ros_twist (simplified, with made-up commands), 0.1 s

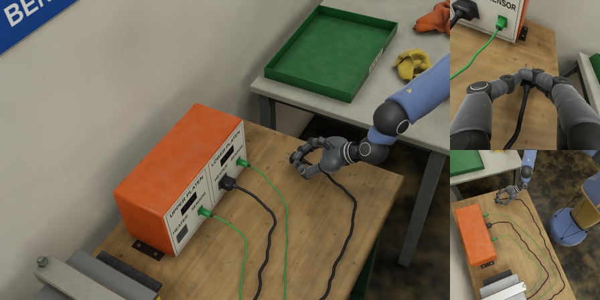R 858 -405 59, 80 -15 -58, -1 -97 24, 9, tips 0 -17 174, 15 -4 167, -15 34 179. Base. Camera 553 582 1200, 34 -60 -72, -91 -41 -9

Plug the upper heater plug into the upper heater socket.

twist: {linear: {x: 0.046, y: 0.170, z: 0.075}, angular: {x: -0.05, y: -0.02, z: -0.03}}
gripper: {position: 0.000}
thumb: {thumb_x: 0.000, thumb_y: 0.000, thumb_z: 0.000}
index: {index_x: 0.000, index_y: 0.000, index_z: 0.000}
middle: {middle_x: 0.000, middle_y: 0.000, middle_z: 0.000}
cmd_vel: {linear: {x: 0.001, y: 0.000}, angular: {z: 0.01}}
